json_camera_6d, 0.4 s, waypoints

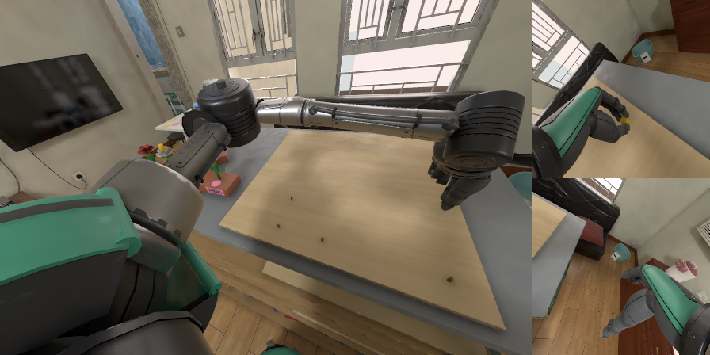R 504 25 -34, 16 76 62, 69 -54 48, 96, tips 15 -12 123, 21 106 124, 4 106 125, -13 107 122, -28 104 102. L 362 45 349, 19 74 64, -76 53 -38, 8, tips 15 -34 124, 24 -57 126, 6 -57 125, -10 -42 59, -21 -40 54. Base. Head 45 30. Camera 1215, -16 -76 -62
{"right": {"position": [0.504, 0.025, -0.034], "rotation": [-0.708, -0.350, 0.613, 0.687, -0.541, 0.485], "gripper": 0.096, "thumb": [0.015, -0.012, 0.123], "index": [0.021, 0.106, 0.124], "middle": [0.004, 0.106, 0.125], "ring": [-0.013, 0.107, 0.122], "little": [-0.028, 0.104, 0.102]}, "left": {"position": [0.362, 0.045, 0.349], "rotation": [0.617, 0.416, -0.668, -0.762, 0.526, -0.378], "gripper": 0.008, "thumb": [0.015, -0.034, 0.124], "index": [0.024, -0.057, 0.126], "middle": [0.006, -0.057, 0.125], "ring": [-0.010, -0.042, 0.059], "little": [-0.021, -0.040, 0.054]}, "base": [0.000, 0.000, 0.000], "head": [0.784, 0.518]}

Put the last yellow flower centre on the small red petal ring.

{"right": {"position": [0.504, 0.025, -0.034], "rotation": [-0.709, -0.350, 0.613, 0.687, -0.542, 0.485], "gripper": 0.096, "thumb": [0.015, -0.012, 0.123], "index": [0.021, 0.106, 0.124], "middle": [0.004, 0.106, 0.125], "ring": [-0.013, 0.107, 0.122], "little": [-0.028, 0.104, 0.102]}, "left": {"position": [0.233, -0.013, 0.410], "rotation": [0.641, 0.401, -0.655, -0.742, 0.540, -0.397], "gripper": 0.000, "thumb": [0.016, -0.039, 0.122], "index": [0.023, -0.053, 0.124], "middle": [0.006, -0.054, 0.124], "ring": [-0.010, -0.042, 0.058], "little": [-0.021, -0.040, 0.054]}, "base": [0.000, 0.000, 0.000], "head": [0.783, 0.518]}
